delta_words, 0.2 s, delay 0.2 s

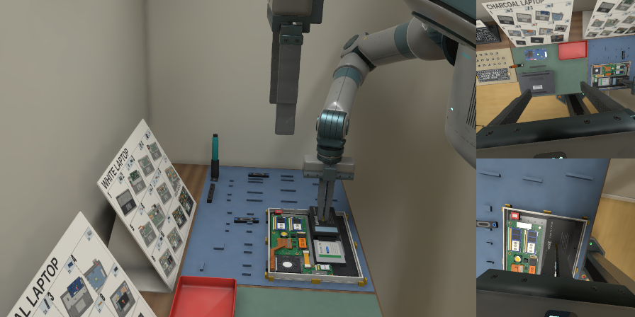R 252 686 1252, 0 100 1, 100 0 -5, 4. L 68 223 714, 0 100 0, 0 0 100, 128. Base. Camera 736, 1 39 92, 100 -3 0

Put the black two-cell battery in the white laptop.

R right 1 down 4 near 1 tipaway 0 close 4 L right 0 B500500500
